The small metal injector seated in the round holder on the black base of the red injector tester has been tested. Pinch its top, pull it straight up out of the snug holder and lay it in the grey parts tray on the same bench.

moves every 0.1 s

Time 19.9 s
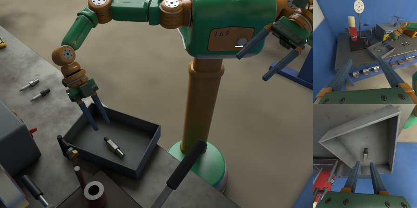C546 R452667383541580457572500569030e451607452 L555613386426549454443491581080e631623412

R496462506
R496467506
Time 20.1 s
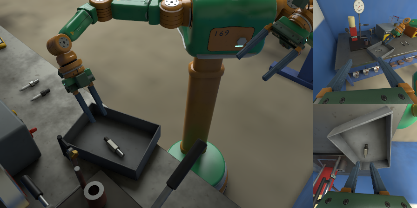C546 R451659385541580457572500569030e451607454 L555613386426549454443491581080e631623412

R497475505
R499486503
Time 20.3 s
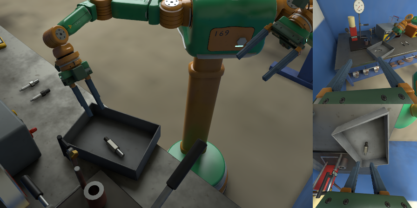C546 R450654386541580457573500569030e452606455 L555613386426550454443491581080e631623412

hold
hold
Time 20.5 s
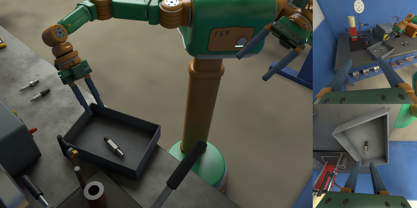C546 R450654386542580457572499569030e452606455 L555613386426550454443491581080e631623412

hold
hold
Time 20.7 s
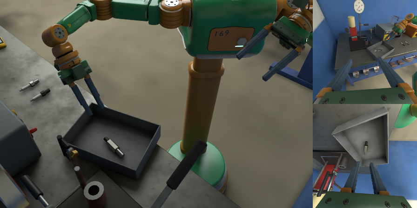C546 R450654386542580457572499569030e452606455 L555613386426550454443491581080e631623412

hold
hold
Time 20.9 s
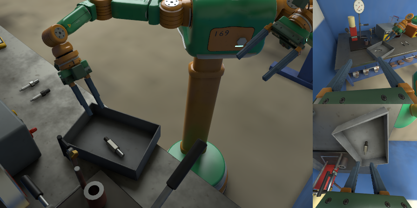C546 R450654386542580457572499569030e452606455 L555613386426550454443491581080e631623412

hold
hold
